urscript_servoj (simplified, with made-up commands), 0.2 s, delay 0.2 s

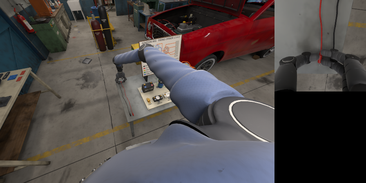R joints 80 14 -124 44 -53 19 44, 982 -205 826, 1 6 -100, 7 100 6, 3, tips 0 -14 160, 15 10 161, -15 13 160. Torso joints 913. Base. Camera 126 -37 1722, 55 -26 -79, -43 -90 0
servoj([1.3908, 0.2392, -2.1645, 0.7685, -0.9275, 0.3375, 0.7659])
rq_move(251)
set_thumb([0.000, -0.014, 0.160])
set_index([0.015, 0.010, 0.161])
set_middle([-0.015, 0.013, 0.160])
set_torso([0.913])
set_base([0.000, 0.000, 0.0000])

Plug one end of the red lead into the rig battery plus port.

servoj([1.3853, 0.2282, -2.1732, 0.7514, -0.9356, 0.3433, 0.7639])
rq_move(254)
set_thumb([0.000, -0.010, 0.157])
set_index([0.015, 0.007, 0.159])
set_middle([-0.015, 0.010, 0.158])
set_base([0.000, 0.000, 0.0003])
